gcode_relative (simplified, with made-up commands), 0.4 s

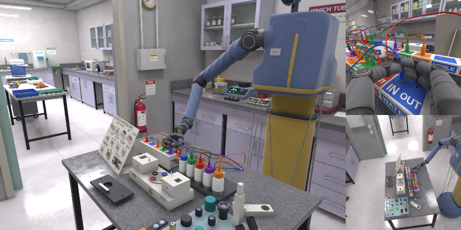R 656 -457 95, 89 45 -6, 45 -89 -5, 0, tips 0 -14 158, 15 3 160, -15 13 161. Base. Camera 1669 499 690, -71 -65 -27, -68 74 -1

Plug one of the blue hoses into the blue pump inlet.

G91 G1 X-1.5 Y0.3 Z-10.0
